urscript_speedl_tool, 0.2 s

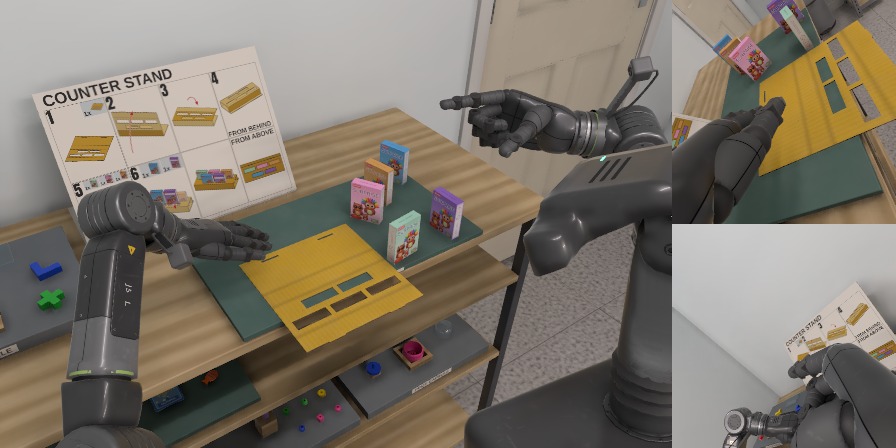R 183 363 690, -86 0 -51, -51 -11 85, 72, tips 15 -12 123, 16 105 124, 7 43 75, -10 40 66, -21 39 60. L -180 623 670, 5 100 5, -70 7 -72, 28, tips 55 -104 75, 26 -141 100, 4 -153 102, -18 -145 97, -39 -119 90. Base. Camera 697, 0 60 80, 100 0 0

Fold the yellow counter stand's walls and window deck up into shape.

speedl(in_tool([-0.006, 0.006, 0.012, -0.04, -0.01, 0.01]), a=5) # right
rq_move(65) # right
set_thumb([0.000, 0.000, 0.000]) # right
set_index([0.000, 0.000, 0.000]) # right
set_middle([0.000, 0.000, 0.000]) # right
set_ring([0.000, 0.000, 0.000]) # right
set_little([0.000, 0.000, 0.000]) # right
speedl(in_tool([0.000, 0.000, 0.000, 0.00, 0.00, 0.00]), a=5) # left
rq_move(180) # left
set_thumb([0.000, 0.000, 0.000]) # left
set_index([0.000, 0.000, 0.000]) # left
set_middle([0.000, 0.000, 0.000]) # left
set_ring([0.000, 0.000, 0.000]) # left
set_little([-0.003, -0.011, -0.011]) # left
set_base([0.000, 0.000, 0.00])
